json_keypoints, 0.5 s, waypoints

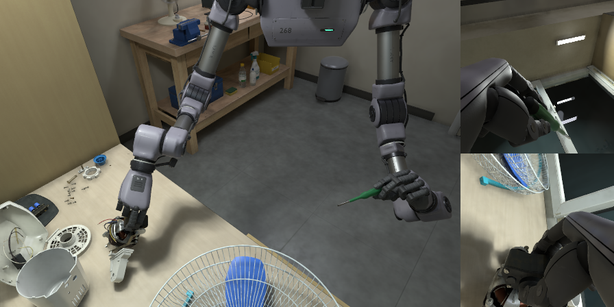R 547 -467 140, 16 -44 -88, 96 27 4, 37, tips 15 16 124, 22 66 126, 5 68 125, -12 43 55, -28 40 51. L 503 160 245, 38 -92 4, 5 -2 -100, 2, tips 15 -33 125, 21 -58 126, 5 -42 119, -12 -43 56, -28 -41 50. Base. Camera 1027 -129 797, -76 -10 -65, -10 99 -4
{"right": {"points": [527.4, -414.3, 246.4, 519.6, -474.8, 139.2, 574.0, -459.5, 141.6], "thumb": [15.5, 15.7, 124.3], "index": [22.2, 66.4, 125.7], "middle": [5.0, 68.3, 125.0], "ring": [-11.8, 42.9, 55.4], "little": [-27.8, 40.3, 50.7]}, "left": {"points": [456.9, 270.9, 240.3, 503.4, 159.9, 234.0, 502.2, 160.3, 255.6], "thumb": [15.1, -33.2, 124.6], "index": [21.3, -57.6, 126.2], "middle": [5.0, -42.2, 118.5], "ring": [-11.8, -43.5, 55.9], "little": [-27.9, -40.7, 50.5]}, "base": [0.0, 0.0, 0.000]}

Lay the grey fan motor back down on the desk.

{"right": {"points": [538.7, -399.2, 241.0, 532.1, -462.4, 137.1, 571.6, -450.8, 135.7], "thumb": [17.6, 48.5, 115.5], "index": [22.1, 53.0, 121.4], "middle": [4.0, 52.4, 118.8], "ring": [-11.6, 42.2, 56.0], "little": [-27.4, 39.8, 50.9]}, "left": {"points": [456.9, 270.6, 239.8, 503.5, 159.7, 234.4, 502.2, 159.9, 254.3], "thumb": [19.7, -51.4, 118.3], "index": [19.4, -38.2, 118.1], "middle": [5.0, -42.4, 118.8], "ring": [-11.8, -43.5, 56.0], "little": [-27.6, -40.4, 50.4]}, "base": [0.0, 0.1, 0.000]}
